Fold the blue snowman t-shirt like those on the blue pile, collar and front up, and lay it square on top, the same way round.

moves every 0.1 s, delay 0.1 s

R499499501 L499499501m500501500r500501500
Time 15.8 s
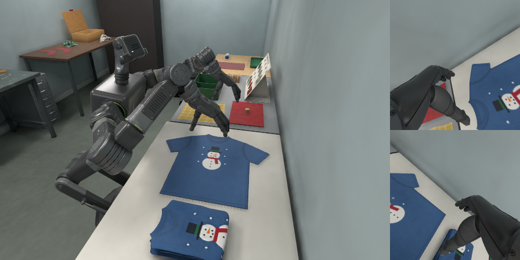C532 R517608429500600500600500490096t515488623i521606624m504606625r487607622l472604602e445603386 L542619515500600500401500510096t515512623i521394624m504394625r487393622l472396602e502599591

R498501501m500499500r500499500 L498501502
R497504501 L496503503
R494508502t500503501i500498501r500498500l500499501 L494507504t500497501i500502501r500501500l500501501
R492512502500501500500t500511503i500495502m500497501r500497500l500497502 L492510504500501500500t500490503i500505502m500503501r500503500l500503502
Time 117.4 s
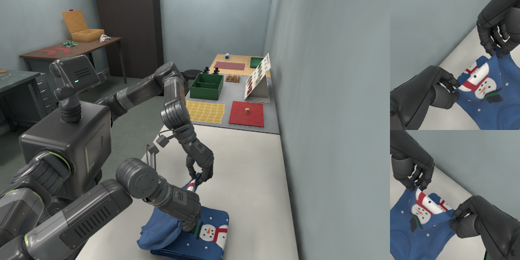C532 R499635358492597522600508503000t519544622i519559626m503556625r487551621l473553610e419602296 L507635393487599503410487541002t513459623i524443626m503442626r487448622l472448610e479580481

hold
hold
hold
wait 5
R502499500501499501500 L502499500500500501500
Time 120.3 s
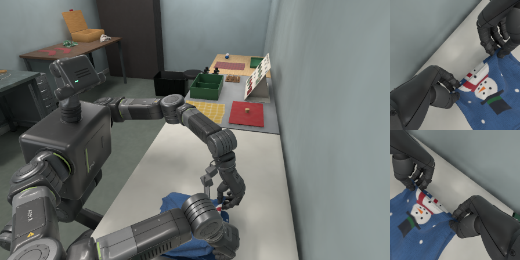C532 R521656352468590528595532505000t519544622i519559626m503555625r487551621l473553610e441607306 L530656387463592510416462539002t514459623i525444626m503442626r487448622l472448610e484606459

R507515499501500503500 L507515499501500504500r501502500
R506514499501500503500 L506514499501500503500m502512495
R505511499 L505512499501500502500
R503508500500501502500 L503508501
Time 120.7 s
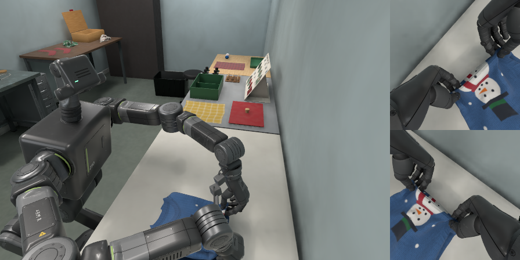C532 R523663351464588530593536506000t519544622i519559626m503555625r487551621l473553610e444610308 L533663386458590511418457539002t514460623i525444626m505442626r488449622l472448610e482610451

R502505500 L501505501500500501500
R501502501500500501500 L500502502
hold
R499499501
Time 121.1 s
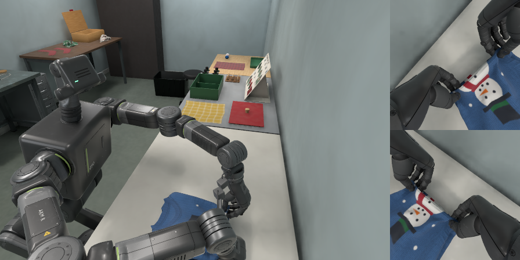C532 R524664351462588530592538505000t519544622i519559626m503555625r487551621l473553610e445610309 L533664386457590511419457539002t514460623i525444626m505442626r488449622l472448610e481612449

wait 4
L498499502
hold
hold
hold
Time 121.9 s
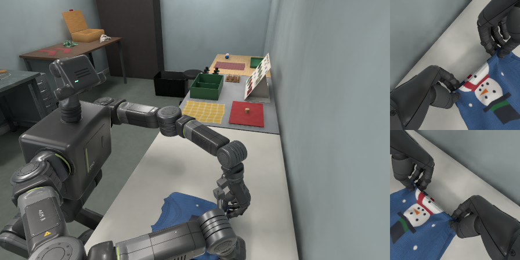C532 R524664351462588530592538505000t519544622i519559626m503555625r487551621l473553610e445610308 L533664386457590511419457539002t514460623i525444626m505442626r488449622l472448610e481612450

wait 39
L498499502500499500500
R500499500499499500500 L497499502500498500500
R502500500499497500500 L497500502500497500500
R503501499500497500500 L498501501500497500500
R502501499500498499500 L498501501500498500500
